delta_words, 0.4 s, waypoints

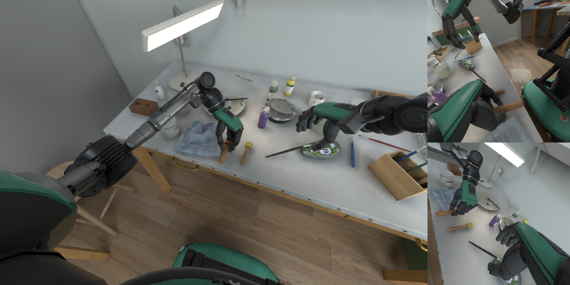R 238 360 281, -10 99 3, -26 -6 96, 50, tips 15 14 124, 21 79 125, 4 79 125, -12 80 122, -27 82 109. L 23 467 328, -13 92 -36, -95 -1 32, 4, tips 15 -32 124, 16 -59 125, 6 -44 68, -9 -40 61, -21 -40 55. Base. Camera 505, -4 80 60, 100 5 0

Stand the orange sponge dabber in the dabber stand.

R right 0 close 1t500500500i500500500m500501500r500500500l500500500 L left 66 up 57 away 4 tipaway 13 ccw 2 tipright 3 close 4t501489497i501511496m500500496r500500497l500500498 B500500500
